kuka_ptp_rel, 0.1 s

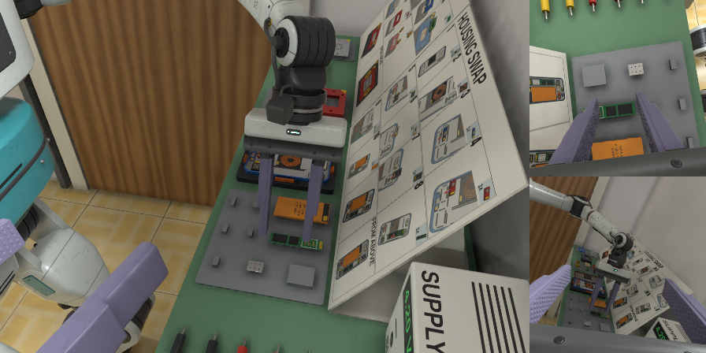R joints 16 49 19 115 -52 76 -58, 402 -205 303, 24 97 -7, 93 -21 29, 128. L joints 93 32 -97 88 -75 69 -38, 509 72 46, 0 -33 -94, -100 0 0, 52. Torso joints 279. Camera 564 -354 533, -15 73 -67, 98 20 0

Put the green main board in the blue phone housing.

L: PTP_REL {A1 -0.29, A2 0.01, A3 -0.12, A4 -0.01, A5 -0.21, A6 -0.28, A7 -0.07}
